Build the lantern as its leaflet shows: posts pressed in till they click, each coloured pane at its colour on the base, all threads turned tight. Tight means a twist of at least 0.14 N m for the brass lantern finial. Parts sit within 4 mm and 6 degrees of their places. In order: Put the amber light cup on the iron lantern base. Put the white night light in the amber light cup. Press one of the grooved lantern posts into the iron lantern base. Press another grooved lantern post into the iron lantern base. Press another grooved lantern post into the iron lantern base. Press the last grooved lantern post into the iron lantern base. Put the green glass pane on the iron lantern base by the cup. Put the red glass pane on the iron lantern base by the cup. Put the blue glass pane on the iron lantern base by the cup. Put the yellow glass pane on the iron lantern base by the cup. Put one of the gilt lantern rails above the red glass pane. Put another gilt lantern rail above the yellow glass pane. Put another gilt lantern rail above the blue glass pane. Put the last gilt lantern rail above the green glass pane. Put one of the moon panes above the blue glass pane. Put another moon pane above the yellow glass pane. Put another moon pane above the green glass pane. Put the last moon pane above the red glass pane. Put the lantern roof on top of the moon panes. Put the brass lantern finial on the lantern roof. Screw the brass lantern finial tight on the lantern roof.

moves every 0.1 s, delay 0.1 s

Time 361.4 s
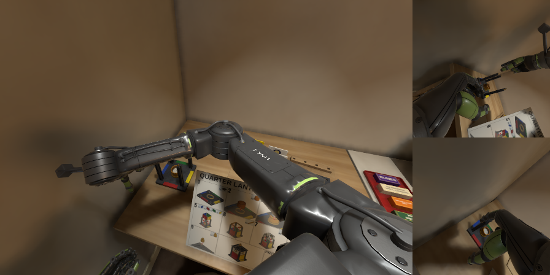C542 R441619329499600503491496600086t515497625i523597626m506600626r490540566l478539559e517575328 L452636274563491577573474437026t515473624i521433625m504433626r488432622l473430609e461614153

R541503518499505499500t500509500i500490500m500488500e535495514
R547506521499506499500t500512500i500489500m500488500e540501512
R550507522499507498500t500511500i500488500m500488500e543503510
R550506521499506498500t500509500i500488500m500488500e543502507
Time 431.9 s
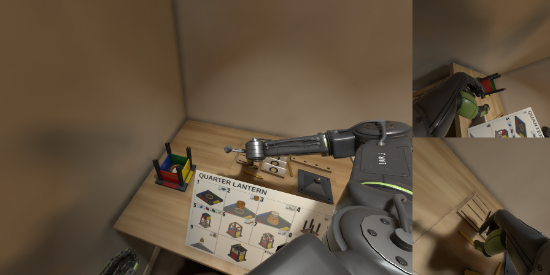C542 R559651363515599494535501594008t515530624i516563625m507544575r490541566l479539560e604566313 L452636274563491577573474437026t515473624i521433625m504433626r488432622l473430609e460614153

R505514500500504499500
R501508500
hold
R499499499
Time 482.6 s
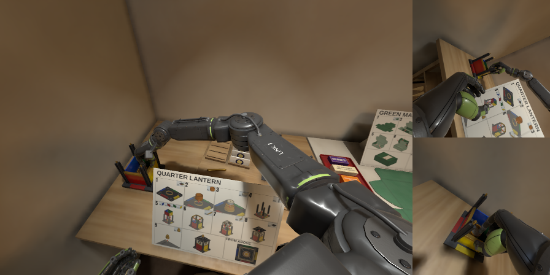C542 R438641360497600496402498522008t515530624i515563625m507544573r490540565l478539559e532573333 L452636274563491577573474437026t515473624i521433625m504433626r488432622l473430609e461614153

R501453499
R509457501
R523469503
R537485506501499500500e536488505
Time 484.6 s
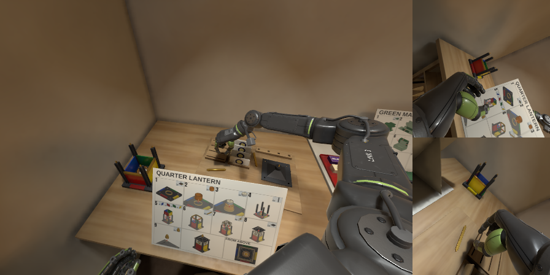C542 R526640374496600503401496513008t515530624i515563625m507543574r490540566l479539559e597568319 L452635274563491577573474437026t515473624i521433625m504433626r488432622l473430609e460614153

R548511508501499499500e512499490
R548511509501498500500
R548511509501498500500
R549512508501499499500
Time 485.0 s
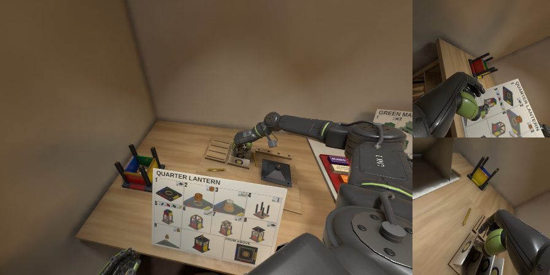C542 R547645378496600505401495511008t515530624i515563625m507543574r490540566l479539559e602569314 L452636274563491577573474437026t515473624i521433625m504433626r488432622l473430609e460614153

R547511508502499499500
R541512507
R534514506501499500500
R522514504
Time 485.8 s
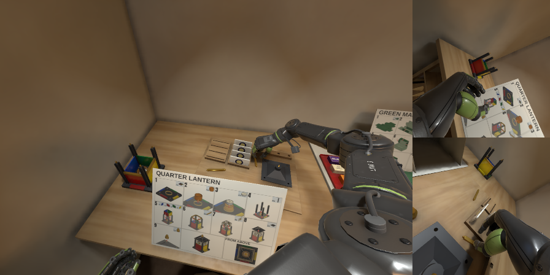C542 R571656382496600507401495509008t515530624i515563625m507543574r490540566l479539559e601576313 L452636274563491577573474437026t515473624i521433625m504433626r488432622l473430609e460614153

hold
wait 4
R497498500
hold
hold
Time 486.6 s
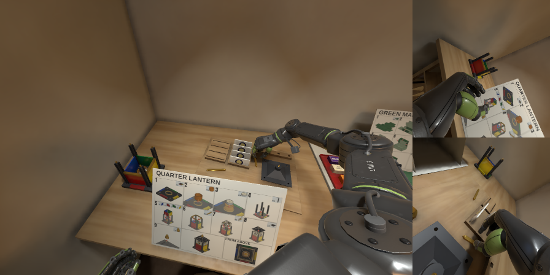C542 R571657382496600507401496509008t515530624i515563625m507543574r490540566l479539559e601576314 L452636274563491577573474437026t515473624i521433625m504433626r488432622l473430609e460614153

hold
R499507500500499500500t500503499i500497499
R498515500t501508498i501492498m500500498r500500498l500500499
R498519500t500503499i500497499m499500500r499500500l500501500
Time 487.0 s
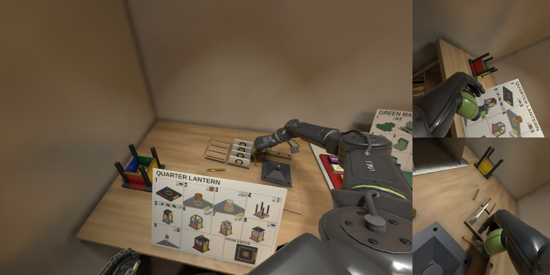C542 R571658382496600507400496509007t515531624i516563625m507543574r490540566l479539559e600577314 L452636274563491577573474437026t515473624i521433625m504433626r488432622l473430609e460614153

R499521500t501507498i501494498m500500498r500500498l500500498
R499518500t501511497i502490497m500500497r500500497l500500497
R499514499l501500497
R500507499i501494498m500500497r500500497l501501497
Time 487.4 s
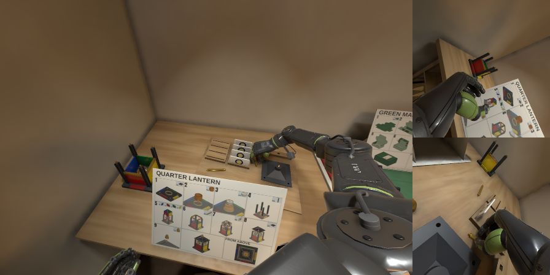C542 R571666382496600507400495508000t516537623i516556623m506544573r490540565l479539558e595583316 L452636274563491577573474437026t515473624i521433625m504433626r488432622l473430609e460614153

Rt499489503i498509503m500500502r500500502l500500502
R499504499t499487504r500501503l500500504
Rt499485504
Rt499485504m500500502r500500502
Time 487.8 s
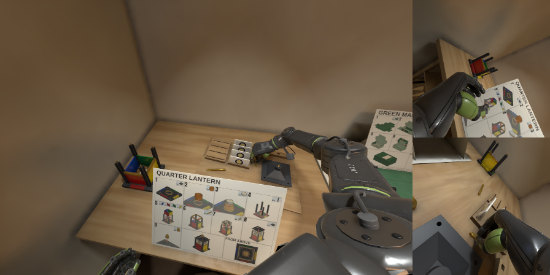C542 R571667383496600508400495509000t516540622i516559625m507543572r490540564l479539558e594584317 L452636275563491577573474437026t515473624i521433625m504433626r488432622l473430609e460614154

Rt499490502m500500502
Rt500499500
hold
Rt500501500
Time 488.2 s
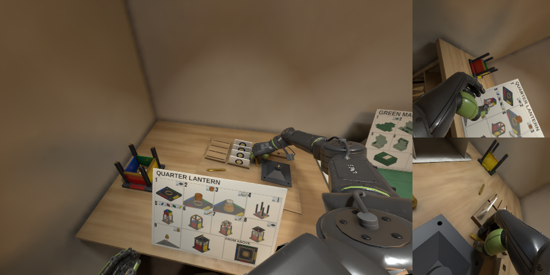C542 R571668382496600507400495508009t515528625i516561626m507543574r490540566l479539560e594584317 L452636274563491577573474437026t515473624i521433625m504433626r488432622l473430609e460614153

R499493500t500501500m499500501
R499485500t500502500
R499478500t500503499
R499475499
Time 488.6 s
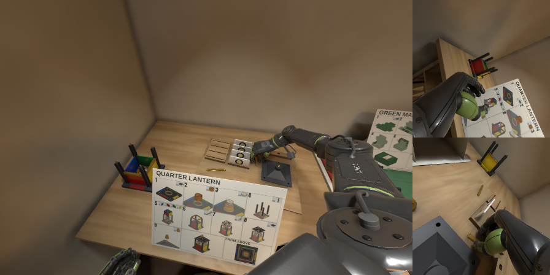C542 R571665382496600507400496508008t515529625i516561626m506543575r490540566l479539560e596582316 L452636274563491577573474437026t515473624i521433625m504433626r488432622l473430609e460614153

R500477499m500500499
R499483499t500501500
R499491499
hold
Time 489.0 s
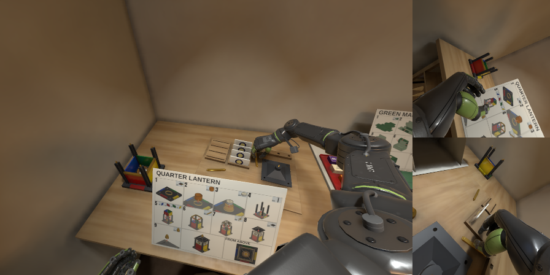C542 R571657382496600507400496508006t515532624i516561626m506543574r490540566l479539560e600577314 L452636274563491577573474437026t515473624i521433625m504433626r488432622l473430609e460614153

hold
hold
hold
R501503500500502500500
R503508500500504500500
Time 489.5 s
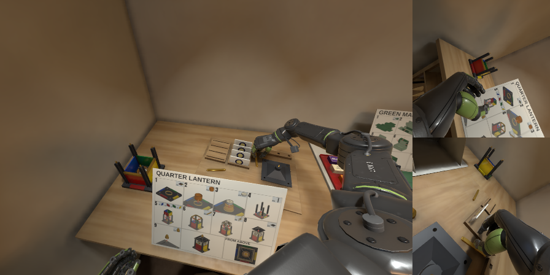C542 R571657382496600507400495509005t515532624i516561626m506544574r490540566l479539560e601577314 L452636274563491577573474437026t515473624i521433625m504433626r488432622l473430609e460614153

R502513500500504500500
R502516500500503499500
R501518500
R500517500501501500500
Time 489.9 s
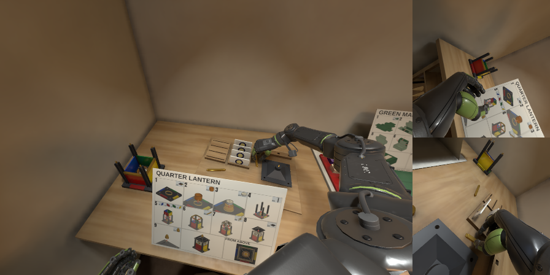C542 R572663382497600507401496514005t515532624i516561626m506544574r490540566l479539560e599580314 L452636274563491577573474437026t515473624i521433625m504433626r488432622l473430609e460614153

R499514499
R499510499
R499505500
hold
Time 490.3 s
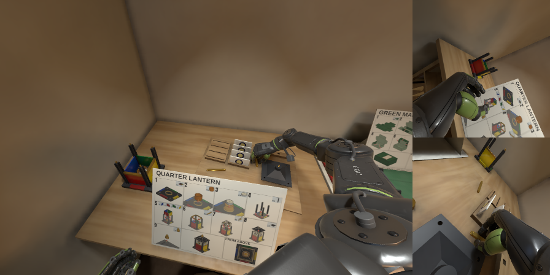C542 R572669383497600508401495514005t515532624i516561626m506544574r490540566l479539560e596584315 L452636274563491577573474437026t515473624i521433625m504433626r488432622l473430609e460614153

R499501499
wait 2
Rt500505500i501495500
hold
Ri501494500
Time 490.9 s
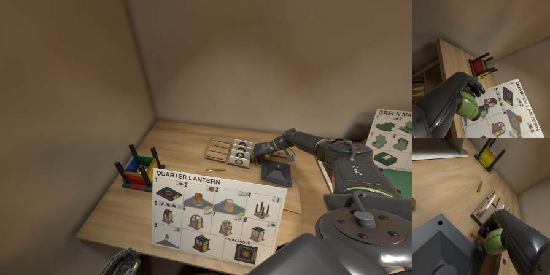C542 R572669383497600508401496514004t515533624i516561626m506543574r490540566l479539560e596584315 L452636274563491577573474437026t515473624i521433625m504433626r488432622l473430609e460614153

Rt500506500i500494500
Rt500504499i500497499
Rt501510497i501492497m500500498r500500499l500500498
Rt501515494i502487494m501500497r500500497
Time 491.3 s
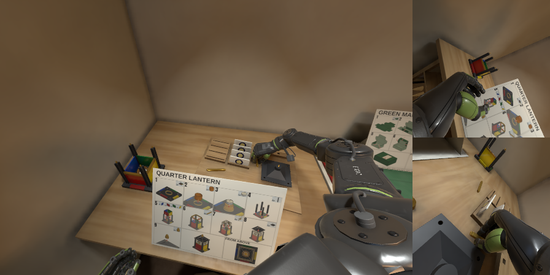C542 R573668383497600508401496514001t515534626i516556627m506543574r490540566l479539560e596584315 L452636274563491577573474437026t515473624i521433625m504433626r488432622l473430609e460614154

Rt501517494i502487494l501500497
R498497500t501517494i502486495m500500497r500500497
R497490500i502487495m500500497r500500497l501501498
R499480500m500500497l500500498
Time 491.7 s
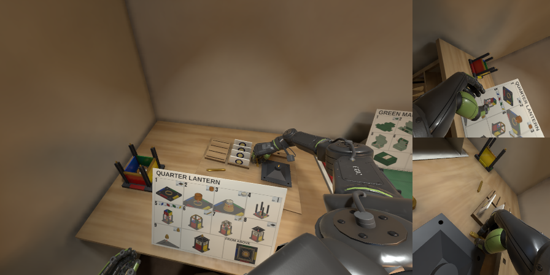C542 R572668383497600508401496514000t515536625i516555625m507544571r490540563l479540557e596584315 L452636274563491577573474437026t515473624i521433625m504433626r488432622l473430609e460614153

R500472499i503485494m500500497r500500497l500500498
R499468499
R499468499m500500497r500501497l500501498
R499473499
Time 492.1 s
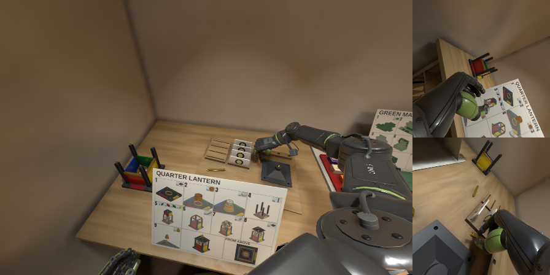C542 R572658382497600508401496514000t515536624i517556626m506544567r490540560l479540554e602578312 L452636274563491577573474437026t515473624i521433625m504433626r488432622l473430609e460614153

R499480499m500500497r500501498l500501498
R499488500
Rt503516495m500501498r499501498l500501498
hold
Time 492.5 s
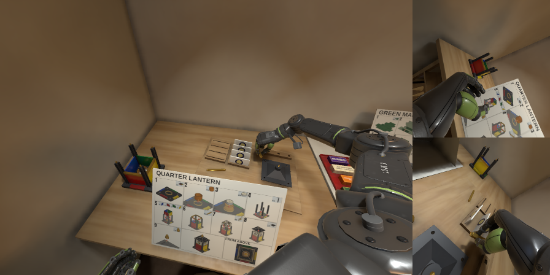C542 R572650382497600508401496514000t514536624i517556626m506544565r490541558l479541553e605573310 L452636274563491577573474437026t515473624i521433625m504433626r488432622l473430609e460614153

R499499499
hold
hold
B503503502
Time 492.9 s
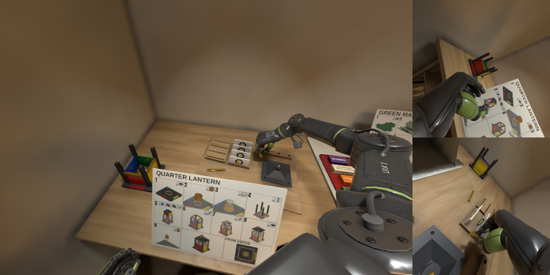C542 R572649382497600508401496514000t515536625i517556626m506545563r490542556l478542551e605573310 L452636274563491577573474437026t515473624i521433625m504433626r488432622l473430609e460614153

B511513508
B520525517
B527535523
B531539525
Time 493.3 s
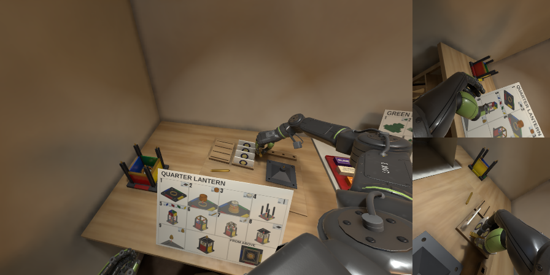C542 R571649383496600508401495514000t515536625i517556626m506545563r490542556l478542551e602573311 L450635274563492577573474437026t515473624i521433625m504433626r488432622l473430609e457614154

B529536522
B522527517
B510513509
Rt504516495r500501500
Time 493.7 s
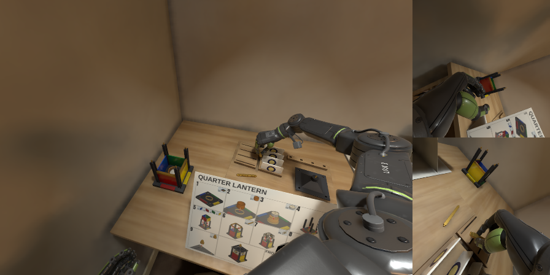C542 R574649382498600508401497514000t515536625i517556626m506545563r490542556l478542551e608573309 L453636274563491577573473437026t515473624i521433625m504433626r488432622l473430609e463614152

hold
hold
hold
hold
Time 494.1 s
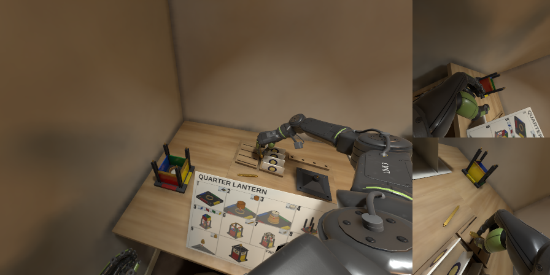C542 R572649383496600508401495514000t516536625i517556626m506545563r490542556l478542551e603573311 L451635274563492577573474437026t515473624i521433625m504433626r488432622l473430609e459614154

hold
hold
hold
hold
